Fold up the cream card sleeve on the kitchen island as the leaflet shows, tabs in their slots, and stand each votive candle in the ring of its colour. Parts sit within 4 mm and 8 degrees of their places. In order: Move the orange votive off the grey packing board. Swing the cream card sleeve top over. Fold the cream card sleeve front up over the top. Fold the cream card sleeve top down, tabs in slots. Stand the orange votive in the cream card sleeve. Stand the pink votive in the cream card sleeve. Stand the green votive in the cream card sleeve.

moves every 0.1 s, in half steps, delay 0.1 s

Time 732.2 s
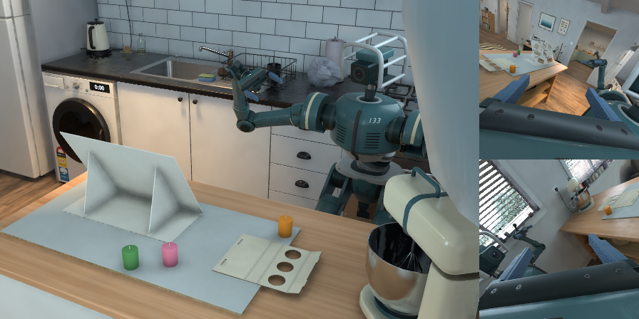C525 R527646710557511419424543452110e508707787 L651642653400507499498487599110e710712635

hold
R500496500 L500496500
R500486500e500486500 L500486500e500486500
R500474500e501474498 L500474500e498474499
R500462500e500462500 L500462500e500462500
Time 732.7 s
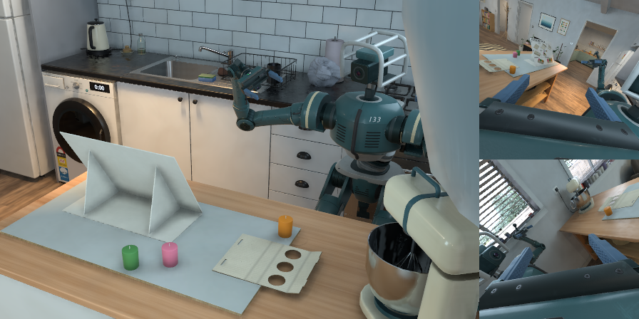C525 R527643710557511418424543452110e508705788 L651640653400507499498487599110e711710635

R500452500e499452504 L500452500e506452500
R500452500e499450504 L500452500e506452500
R500458500e499458502 L500458500e502458501
R500460500e500462500 L500460500e498462499
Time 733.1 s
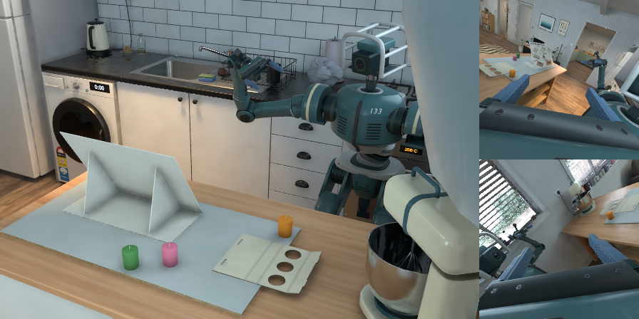C525 R528633710557511419423543452110e507695788 L651630653400507499498487599110e711700635

R500460500e501462498 L500460500e498460499
R500458500e500458500 L500458500e500458500
R500458500e500458500 L500458500e500458500
R500458500e500458500 L500458500e500458500
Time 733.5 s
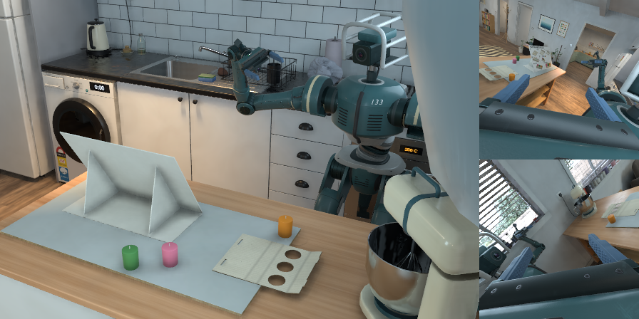C525 R527624710557511419424543452110e507686788 L651621653400507499498487599110e711691635

R500458500e500458500 L500458500e500460500
R500460500e500460500 L500460500e498462499
R500462500e500462500 L500462500e500462500
R500462500e500464500 L500464500e500464500
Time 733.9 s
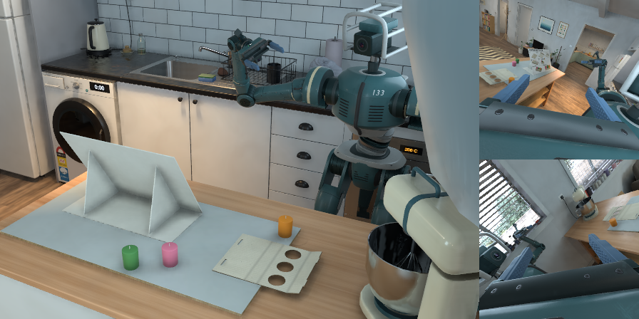C525 R528615710557511419424543452110e507677788 L651612653400507499498487599110e711682635

R500470500e501472496 L500470500e496470501
R500484500e502486494 L500482500e491484501
hold
hold
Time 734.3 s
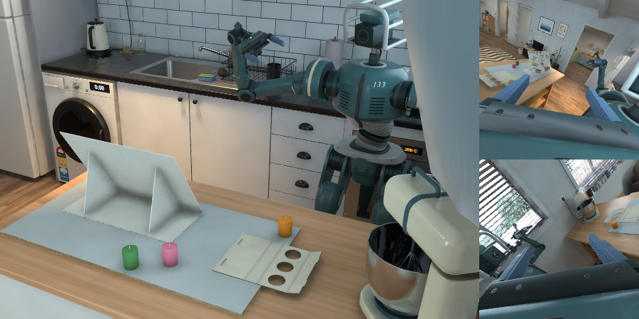C525 R527610710557510418424543452110e508671788 L651606653400507499498487599110e710676635

hold
R500498500
hold
B501499500
B503497501
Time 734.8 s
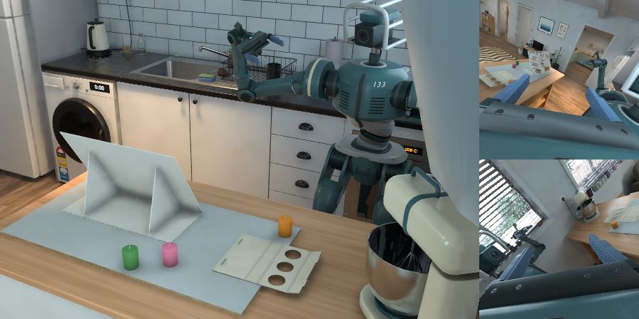C525 R527610710557511419424543452110e508671787 L651607653400507499498487599110e710676635

B506493503
B510488505
B514484506
B517481507
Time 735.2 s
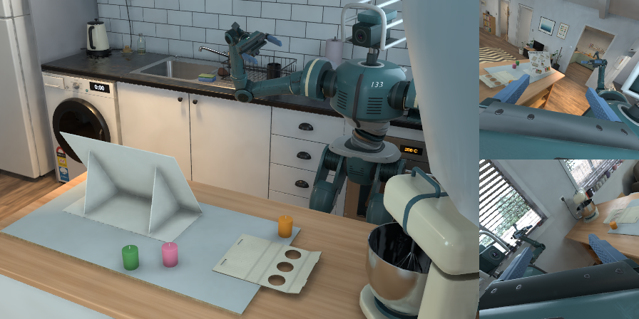C525 R525610709557511419424543452110e504671786 L649606653400507499498487599110e707676635

B520478508
B523475510
B526472511
B528469512
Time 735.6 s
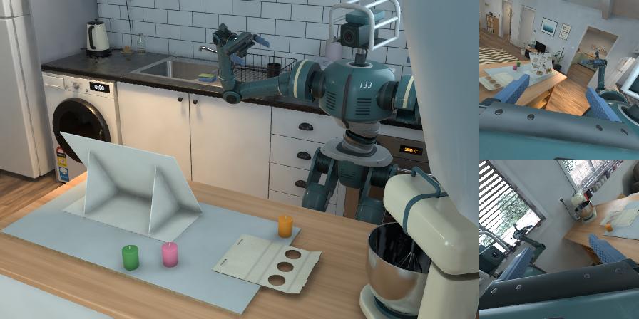C525 R512610703560511420425543450110e490671780 L638606651400507496495487599110e697676635

B530467513
B531465514
B532464514
B533463514
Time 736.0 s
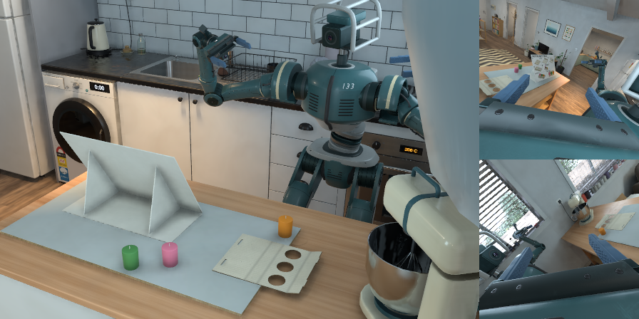C525 R497610696562511423427543447110e469671771 L624606648401507492492487599110e682676634

B534463514
B534463514
B533463514
B532464514
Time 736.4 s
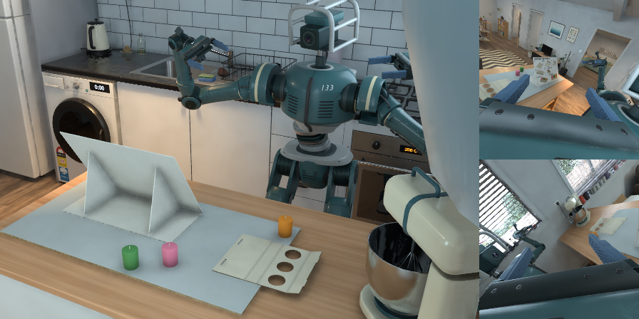C525 R475610685566511426430543444110e446671760 L604606643401507488487487598110e665676632

B532465514
B530468513
B527470512
B525472511
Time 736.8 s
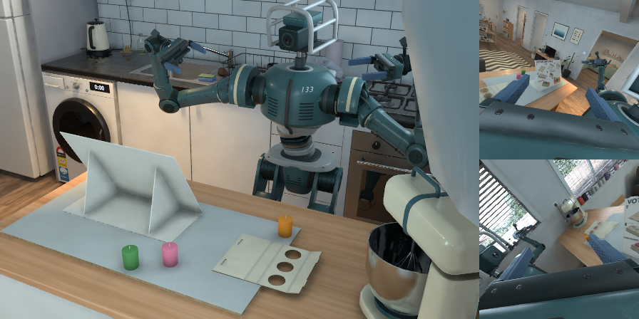C525 R457610674569511429432543441110e425671748 L587606638402507483483487598110e649676629

B523474510
B520477509
B517481507
B514485506
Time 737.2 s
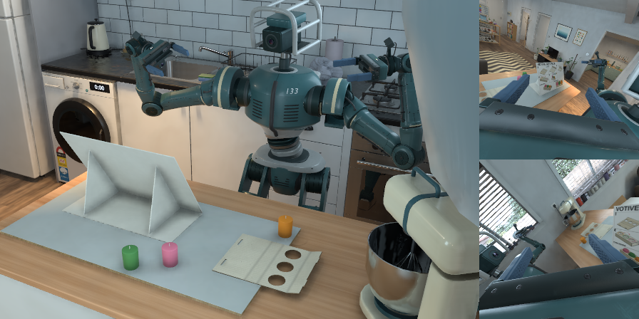C525 R443610666571511431434543439110e410671739 L575606634402507480480487597110e638676628

B511488504
B507492503
hold
hold
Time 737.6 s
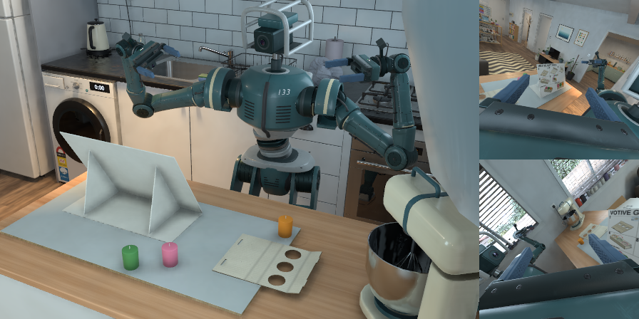C525 R437610662572511432435543438110e403671735 L570606632402507479478487597110e632676626

hold
hold
hold
L495518490501498496500
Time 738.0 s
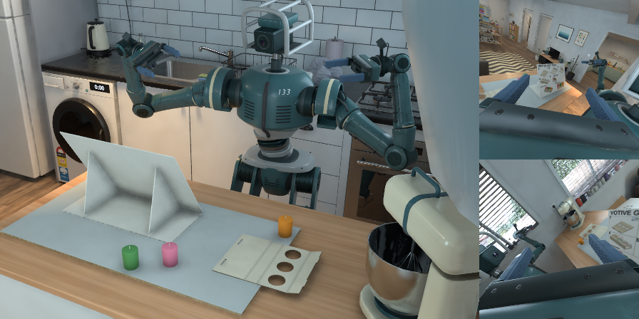C525 R438610662572511432435543438110e403671735 L570606632402507479478487597110e632676626

L489540479502496494494
L481560465502492490500
L476576455503490486491
L473588452504490484500
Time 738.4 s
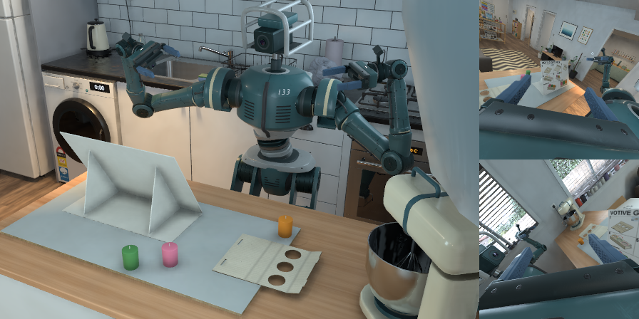C525 R438610662572511432435543438110e403671734 L567614627404511476475487596104e629682627

L473592450504488482496
L472594447504488482500
L472594447504488484496
L472594447504488484500e474556537
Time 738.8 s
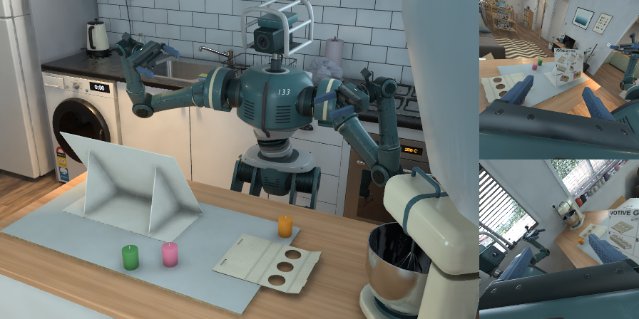C525 R438610662572511432435543438110e403671734 L561634616408523469465488593096e623696633

L473592450502488482495e478548537
L473592450504488482500
L473592450504488482496
L474592448504488482500
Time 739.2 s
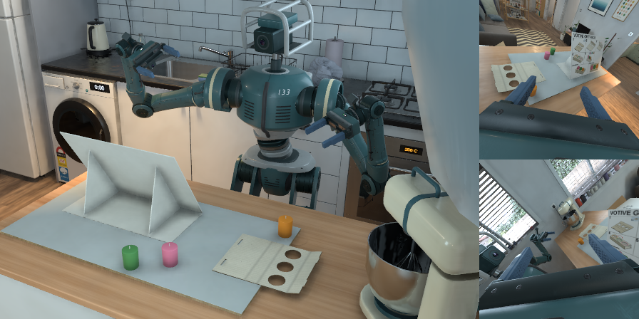C525 R438610662572511432435543438110e402671735 L555655605415535462456491589087e619707641

L474592448504488484496
L474592448504488484500e487524529
L474592448504488484496e484520522
L474590448504488484500e486514516
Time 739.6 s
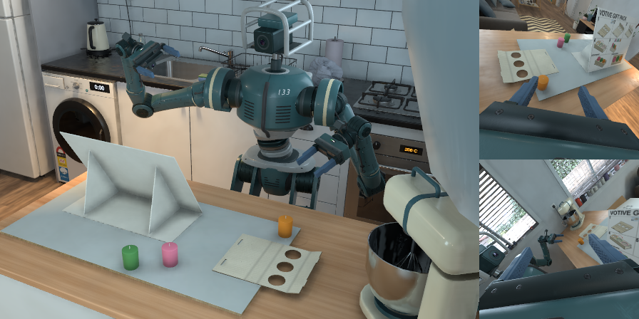C525 R438610662572511432435543438110e402671735 L549675594423546456448494585079e616713649

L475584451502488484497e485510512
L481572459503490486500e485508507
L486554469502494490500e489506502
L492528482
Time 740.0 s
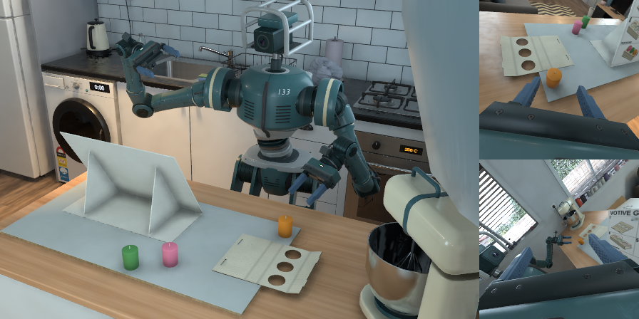C525 R438610662572511432435543438110e403671734 L544693583433556451441499580072e613716652

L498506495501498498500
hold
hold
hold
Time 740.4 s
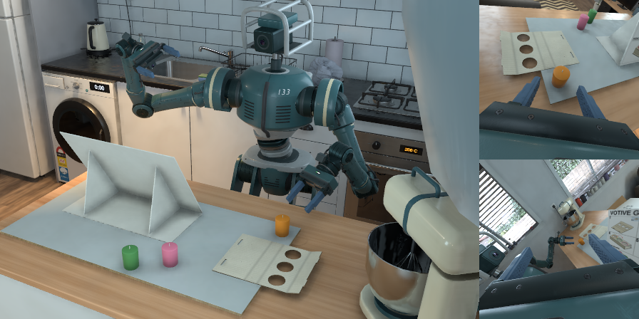C525 R438610662572511432435543438110e403671734 L542697581435558450439500579072e612716652

hold
L483502505
L465504509
L443504516
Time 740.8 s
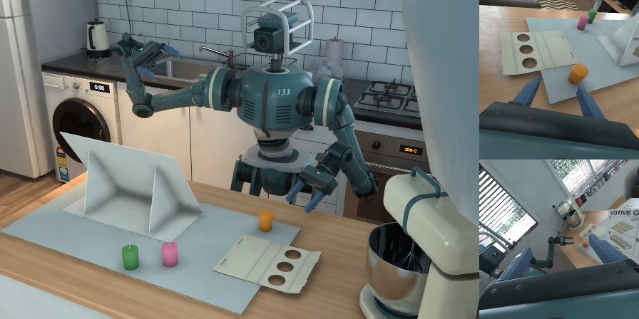C525 R438610662572511432435543438110e403671734 L541697582435558450439500579072e612716652

L432508518499500502500
L433518510
L439530499
L452532487
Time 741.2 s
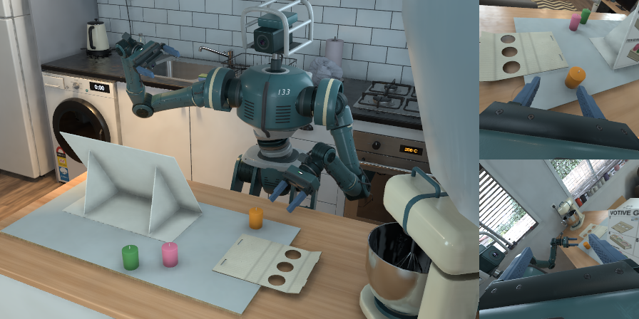C525 R438610662572511432435543438110e403671734 L528699584435557450439500579072e604719651

L463526480e467508499
L473518482e474504497
L482514485
L490508492
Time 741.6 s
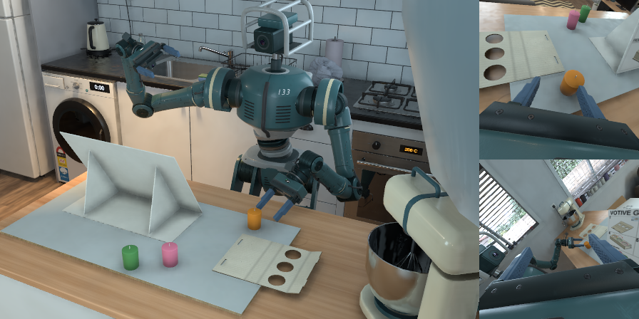C525 R438610662572511432435543438110e403671735 L519705581435557450439500579072e597720650

L497504497500498500497
hold
hold
hold
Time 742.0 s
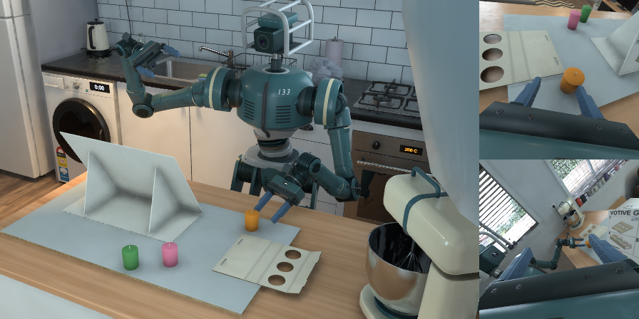C525 R438610662572511432435543438110e403671734 L518705580435557450439500579069e596720650

hold
L496494505501506498500
L494486511501512498503
L491474518500518500500
L490470522500522500500
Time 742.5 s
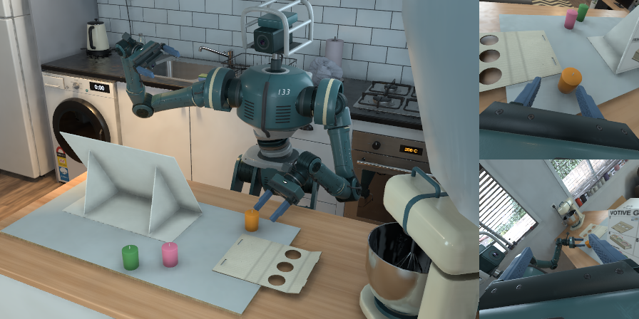C525 R438610662572511432435543438110e403671734 L517704581433558453442500582070e596719648

L481490512500518500500
L472514501500512500500
L467522492
L467520486
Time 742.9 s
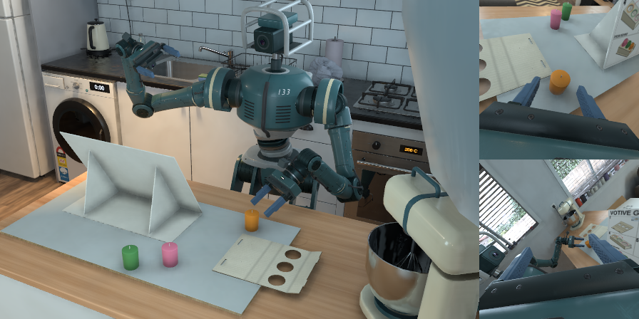C525 R438610662572511432435543438110e403671734 L513702584428558462453500588072e596718645

L473516486
L481510489
L489506494
hold
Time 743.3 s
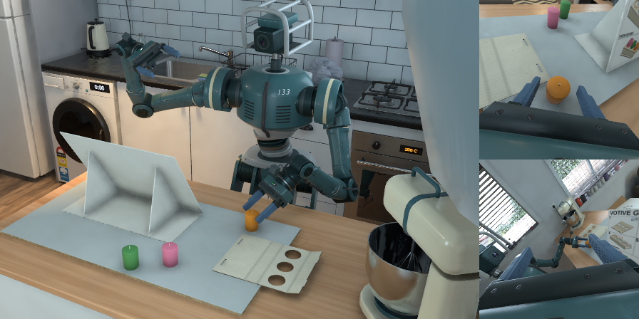C525 R438610662572511432435543438110e403671734 L507706581427558462454500589072e592718644

hold
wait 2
L500500500500500500461
hold
hold
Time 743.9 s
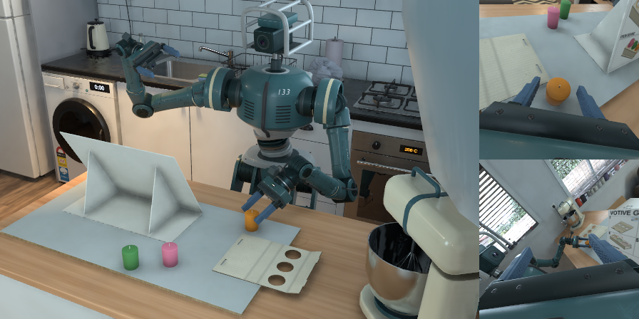C525 R438610662572511432435543438110e403671734 L507706581427557462454500589068e592718644

hold
hold
hold
hold
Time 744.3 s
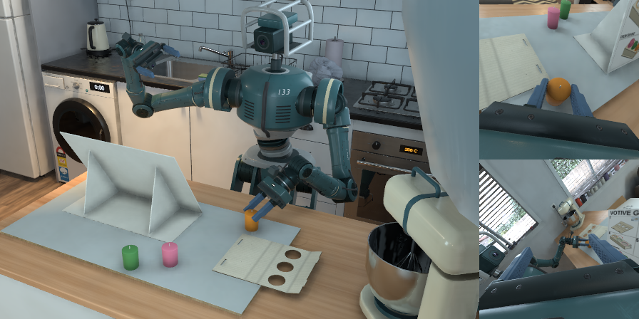C525 R438610662572511432435543438110e403671734 L507706581427557462454500589043e592718644

hold
L502490501
L502470501
L519456494500498500500
L550460486500492500500e516490486
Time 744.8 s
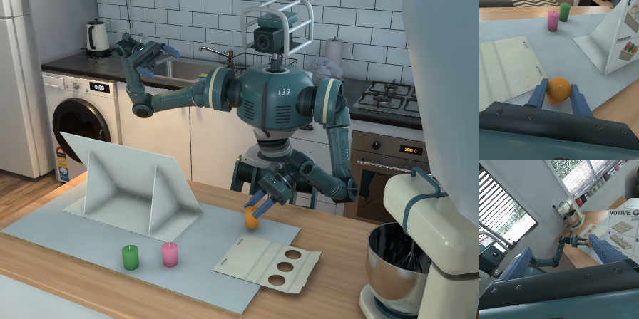C525 R438610662572511432435543438110e403671734 L507702581427557462454500589043e591717642

L578474477500488500500e535496502
L595490473500486500500e550498514
L602500471500484500500
L606502472500482500500
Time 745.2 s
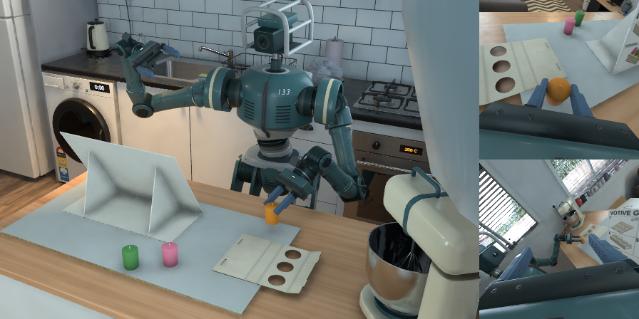C525 R438610662572511432435543438110e403671734 L525697576431557456446500584043e599715642

L604500472500482500500
L605502470500484500500e547494523
L605502470501484498500e542494524
L604502472501482498500e541492523
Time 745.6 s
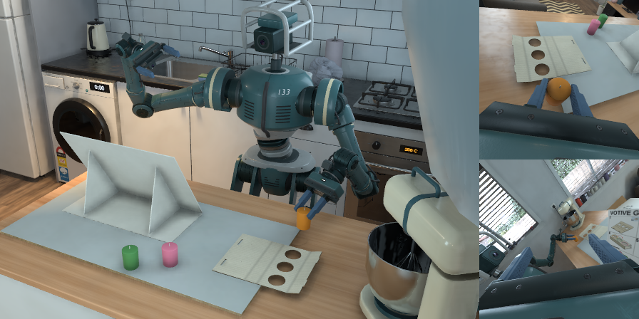C525 R438610662572511432435543438110e403671734 L548698569437557447435500576043e611714647

L606500472498482499500e539492522
L604502472500484500500e535492521
L606502472500482500500e532490518
L604500472500482500500e529490515
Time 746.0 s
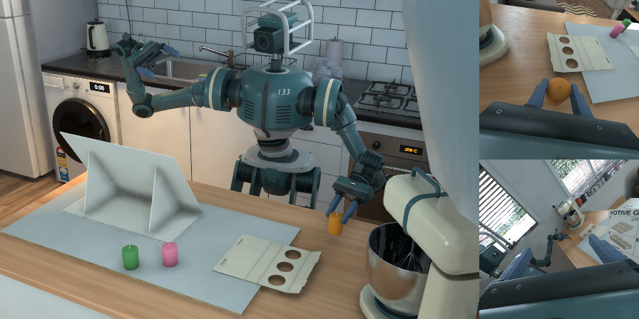C525 R438610662572511432435543438110e403671734 L571698563445558440426500567043e620712652

L604500472500484500500e526490511
L606502472500484500500e523488508
L589510477501484498500
L566526483501488498500
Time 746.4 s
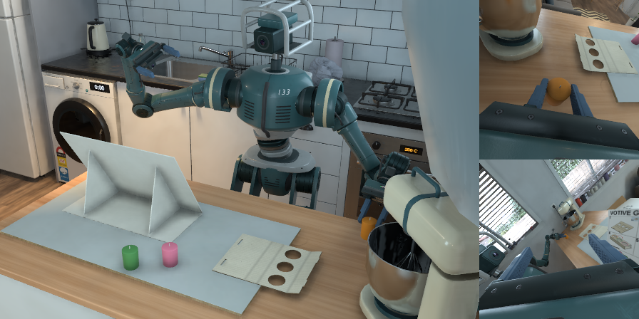C525 R438610662572511432435543438110e402671734 L594698557453557433418500558043e625710655

L538536490
L517534495498498499500
L504524499
L499510502500498500500
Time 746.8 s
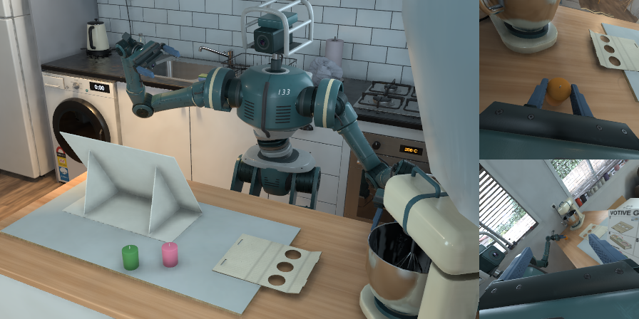C525 R438610662572511432435543438110e403671734 L601705555456558431416500554043e626711658

L497502501
hold
hold
L500502500
L500506500
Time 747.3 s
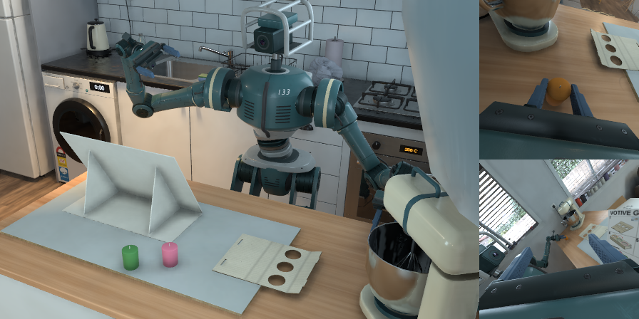C525 R438610662572511432435543438110e403671734 L601706555456558431416500554043e626711658

L500510500
L500510500
L500510500
L500510500
